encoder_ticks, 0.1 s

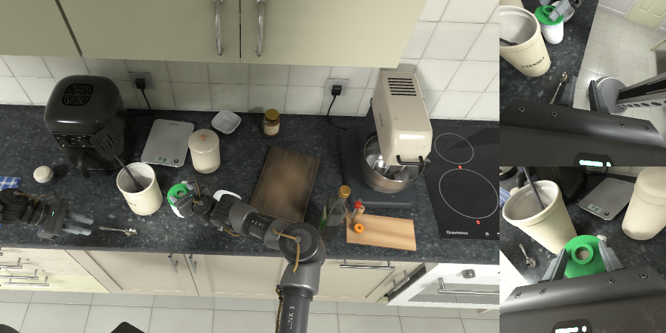R joints 96 5 -109 83 -21 -15 -69, 647 144 121, 47 67 -57, 82 -57 1, 58. L joints 113 82 -104 116 -55 35 -116, 443 356 187, 19 -72 -67, -97 -26 0, 24. Torso joints 751. Base. Camera 90 -196 1223, 54 11 -84, 22 -98 2
3141,2100,804,2996,1804,1882,1258,58,3339,2983,864,3367,1427,2449,731,24,751,0,0,2048

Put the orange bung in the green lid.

3142,2101,804,3000,1802,1881,1259,58,3337,2983,864,3368,1428,2447,731,24,751,0,0,2048
